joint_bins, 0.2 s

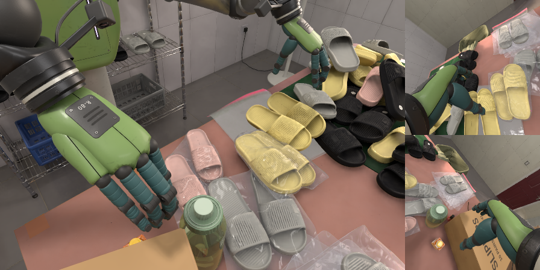R joints 84 22 -68 90 64 -79 32, 605 8 367, -1 0 -100, 84 54 -1, 93, tips 15 -5 125, 21 102 126, 4 104 126, -12 102 122, -28 102 104. L joints -12 67 29 126 51 -92 47, 418 478 296, 0 0 -100, -88 -48 0, 93, tips 15 5 125, 21 -102 126, 4 -104 126, -12 -102 122, -28 -102 104. Camera 820 -11 647, -63 35 -70, 47 88 1

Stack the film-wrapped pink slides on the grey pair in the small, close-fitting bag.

125 127 131 138 144 128 104 198 128 147 130 128 119 130 128 126 128 128 126 128 128 127 129 134 132 118 133 128 124 143 198 128 109 130 128 137 130 128 130 128 128 129 128 128 129 129
